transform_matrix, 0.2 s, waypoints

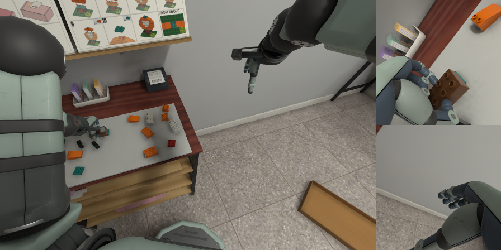R 550 -116 1104, 0 0 -100, 100 0 0, 81, tips 13 -10 103, 18 89 104, 3 90 105, -11 90 102. L 447 426 860, -1 0 -100, -92 -39 1, 16, tips 14 -19 91, 14 -58 91, 5 -37 54, -8 -35 48. Base. Camera 128 12 1399, 60 8 -79, 14 -99 0
right matrix: 0.000 1.000 -0.002 0.550 1.000 0.000 -0.001 -0.116 -0.001 -0.002 -1.000 1.104; gripper: 0.081; thumb: 0.013 -0.010 0.103; index: 0.018 0.089 0.104; middle: 0.003 0.090 0.105; ring: -0.011 0.090 0.102
left matrix: 0.389 -0.921 -0.014 0.447 -0.921 -0.389 -0.002 0.426 -0.004 0.013 -1.000 0.860; gripper: 0.016; thumb: 0.014 -0.019 0.091; index: 0.014 -0.058 0.091; middle: 0.005 -0.037 0.054; ring: -0.008 -0.035 0.048
base: 0.000 0.000 0.000

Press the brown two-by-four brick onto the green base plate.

right matrix: 0.000 1.000 -0.001 0.550 1.000 0.000 0.000 -0.116 0.000 -0.001 -1.000 1.104
left matrix: 0.600 -0.800 -0.015 0.431 -0.800 -0.600 0.002 0.453 -0.011 0.011 -1.000 0.866; gripper: 0.001; thumb: 0.015 -0.032 0.086; index: 0.016 -0.045 0.086; middle: 0.005 -0.037 0.053
